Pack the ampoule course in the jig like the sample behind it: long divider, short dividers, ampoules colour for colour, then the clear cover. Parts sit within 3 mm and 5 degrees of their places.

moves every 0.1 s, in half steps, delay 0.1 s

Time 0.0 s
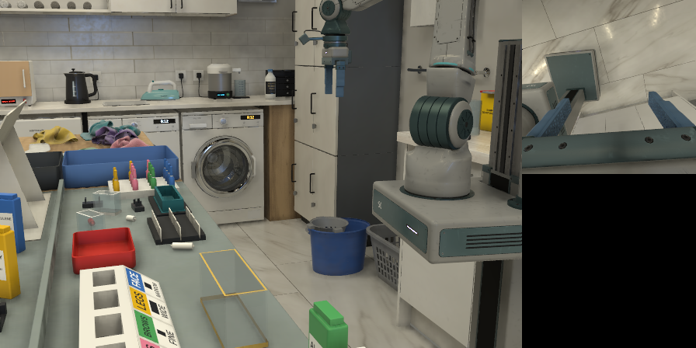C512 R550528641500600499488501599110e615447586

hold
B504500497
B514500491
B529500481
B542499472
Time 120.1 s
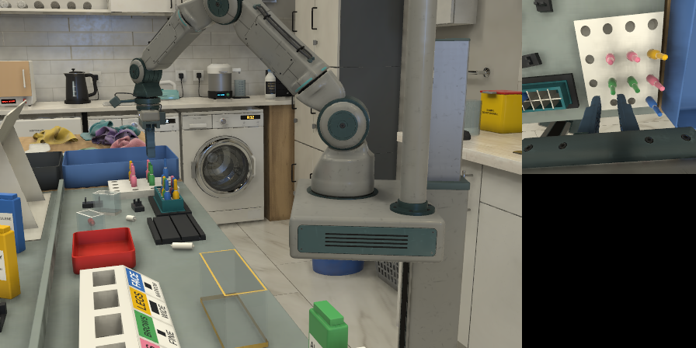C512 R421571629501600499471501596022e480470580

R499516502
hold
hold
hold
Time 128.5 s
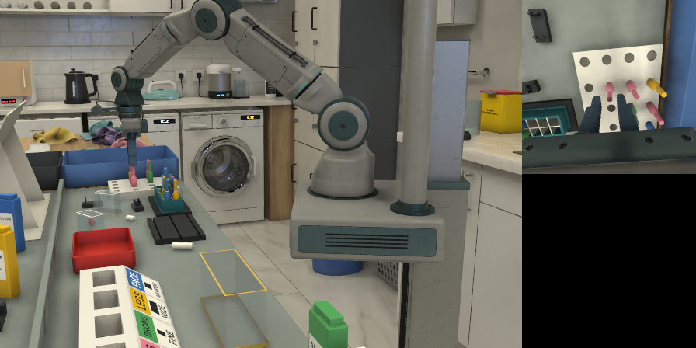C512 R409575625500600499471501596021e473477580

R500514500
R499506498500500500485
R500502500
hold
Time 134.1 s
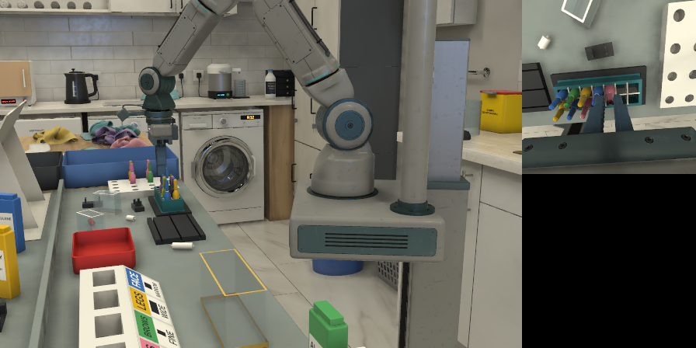C512 R435573592500600499472501596012e495456562

R492462558
R489486585
R487500609
R486500621
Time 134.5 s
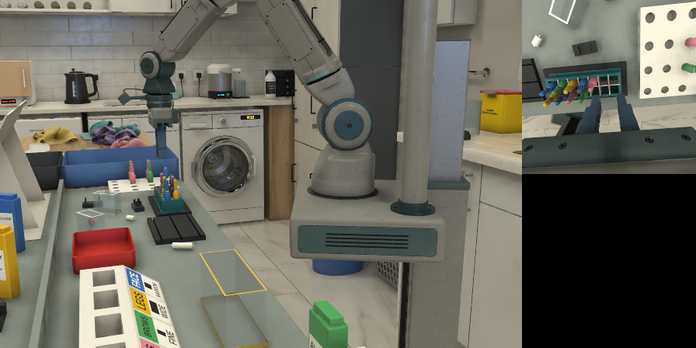C512 R434565603500600499471501596022e496455566

R485500626e458536554
R485500626
R484500622502500499500
R487502617
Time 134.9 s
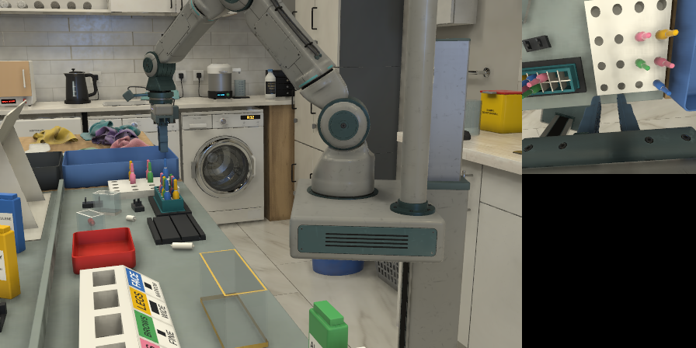C512 R430565632500600499471501596022e486465582

R488516598
R490530573
R494536541
R498532517
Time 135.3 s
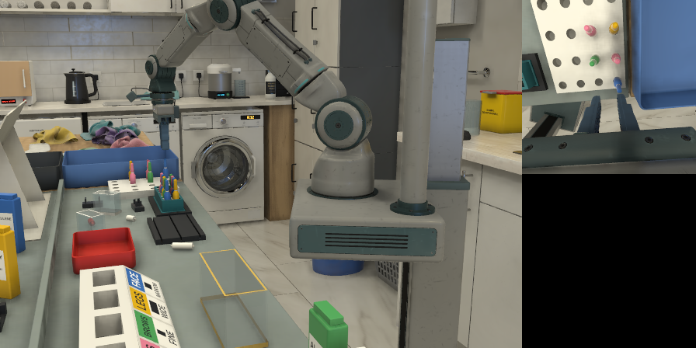C512 R428568650501600499471501596022e482472591

R499520504
hold
hold
hold
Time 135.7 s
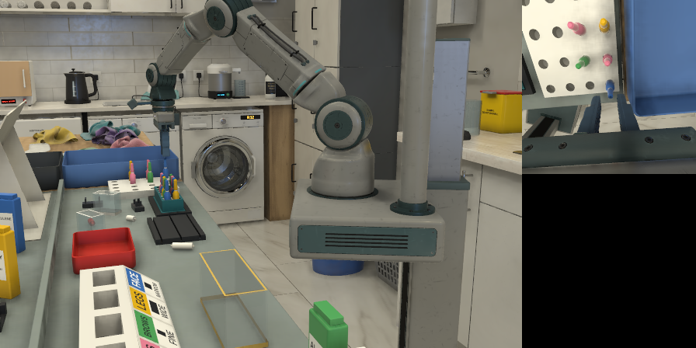C512 R427573652500600499471501596022e480475593

R498502501
R499508502
R499516502
R499520502
R498520501
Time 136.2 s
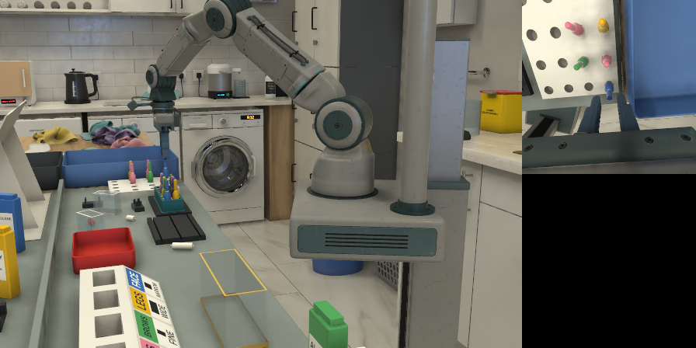C512 R427574652500600500471500596022e480476594

R500518500
R500514500
R500508500500500500484
hold
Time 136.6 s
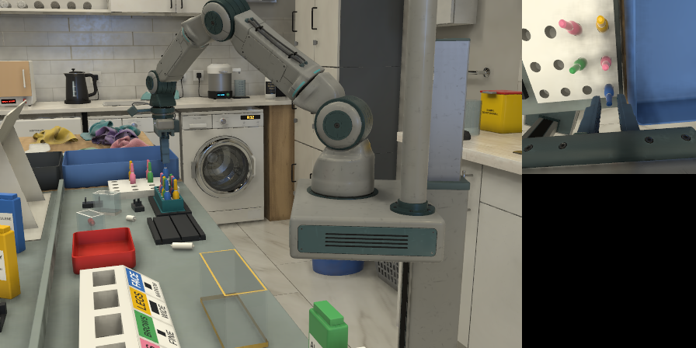C512 R427578653500600500471500596020e478477595

hold
hold
R500498500
R500482500
R501460498
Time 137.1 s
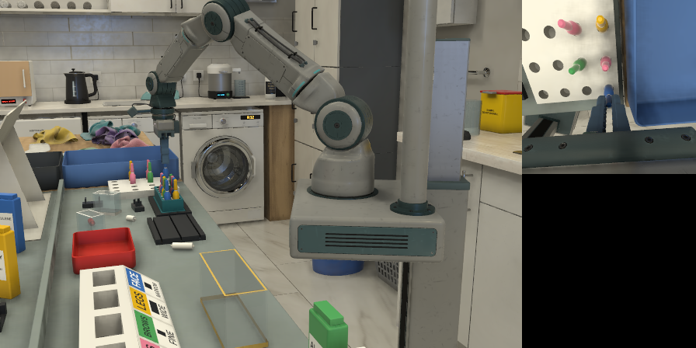C512 R427578652500600499471501596007e479477594

R503432489
R508418473e524460467
R513436445
R517466415
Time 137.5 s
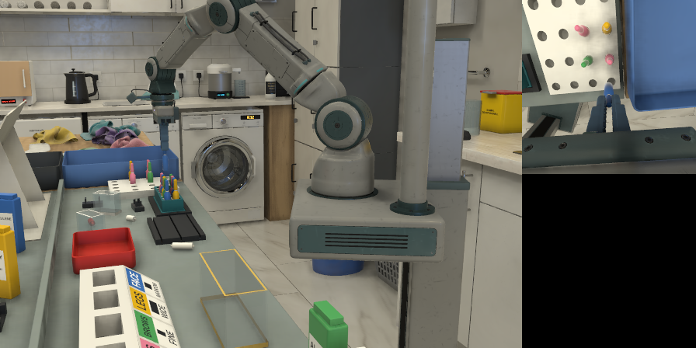C512 R428566650500600500471500596007e482471591

R524488393
R528496383
R529500379
R526500378
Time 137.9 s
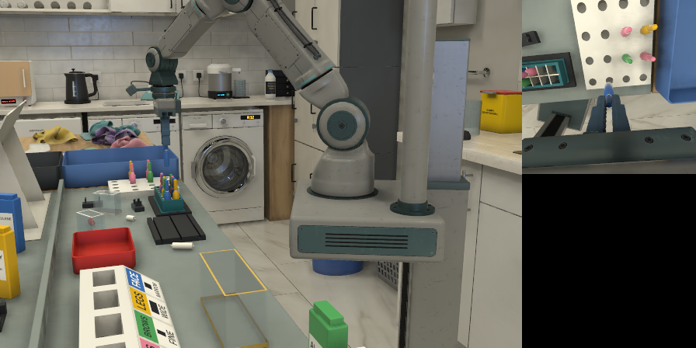C512 R432561629500600500471500596007e491461578

R527500379498500501500
R526502384
R521512406
R514524428
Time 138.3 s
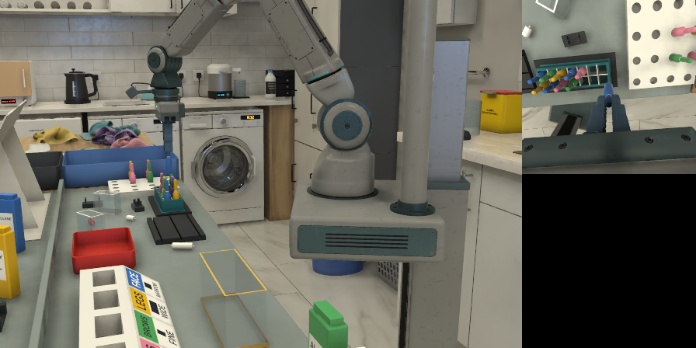C512 R438562604500600500472500596007e501453567

R508532459e493502481
R504530483
R501520496
hold
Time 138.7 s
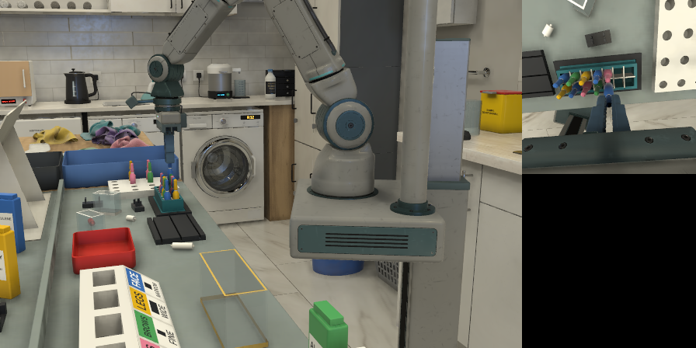C512 R440567594500600500472500596007e501452563

hold
hold
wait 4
R499502502
R499504502
